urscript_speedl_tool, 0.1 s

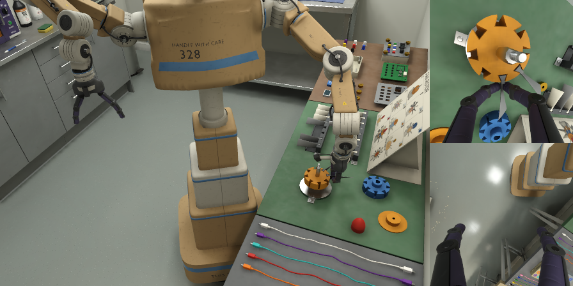R -429 642 952, 0 100 0, 99 0 11, 126, tips 0 -74 146, 0 74 147. L 368 965 941, 2 97 24, 4 -24 97, 2, tips 0 10 146, 0 -9 147. Base. Camera 1809, -5 63 77, 100 8 0

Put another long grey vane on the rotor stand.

speedl(in_tool([0.000, 0.000, 0.000, 0.00, 0.00, 0.00]), a=5) # right
rq_move(0) # right
set_thumb([0.000, 0.000, 0.000]) # right
set_index([0.000, 0.000, 0.000]) # right
speedl(in_tool([0.000, 0.000, 0.000, 0.00, 0.00, 0.00]), a=5) # left
rq_move(237) # left
set_thumb([0.000, 0.000, 0.000]) # left
set_index([0.000, -0.012, -0.006]) # left
set_base([0.000, 0.000, 0.00])
